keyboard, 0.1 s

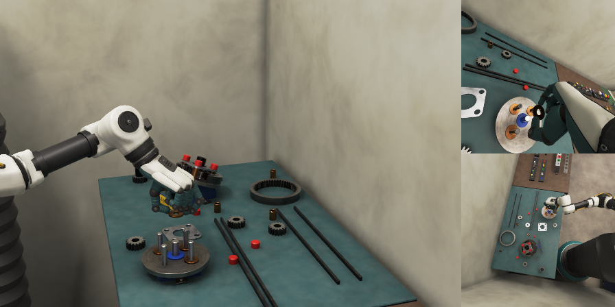R -119 520 1103, -2 100 0, 99 2 -14, 16, tips 17 25 107, 18 67 108, 6 44 65, -10 42 57, -22 41 52. Base. Camera 1491, 0 33 94, 100 1 0

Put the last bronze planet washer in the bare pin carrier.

> x15 B -3 2 -1.2
